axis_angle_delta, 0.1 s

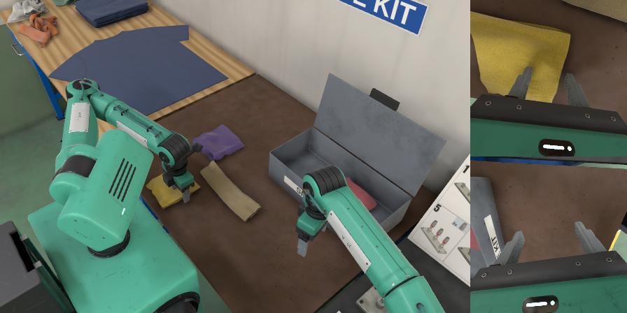R 475 -164 152, -1 0 -100, -98 -21 1, 85. L 348 275 22, 1 7 -100, -1 -100 -7, 54. Base. Camera -7 -480 1012, 43 55 -71, 78 -63 -2

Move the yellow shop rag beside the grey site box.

right position: -0.7 0.0 -0.3; rotation: -0.01 0.02 -1.00 2.5
left position: 0.0 0.0 -0.2
base: 0.0 0.0 0.0
